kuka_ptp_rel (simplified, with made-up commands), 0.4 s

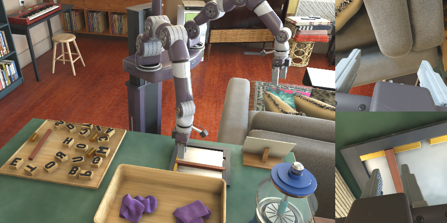R joints 27 44 31 83 0 21 128, 427 -371 78, 0 -1 -100, -43 90 -1, 33. L joints 6 42 3 85 1 41 -6, 569 235 257, 15 0 -99, 0 -100 0, 94. Torso joints 798. Base. Camera 974 -1157 895, -53 66 -54, 77 64 3

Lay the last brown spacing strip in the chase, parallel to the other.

R: PTP_REL {A1 14.78, A2 -9.42, A3 4.42, A4 10.76, A5 0.45, A6 -5.82, A7 -2.15}
L: PTP_REL {A1 0.04, A2 0.20, A3 -0.05, A4 -0.23, A5 0.03, A6 0.12, A7 -0.05}
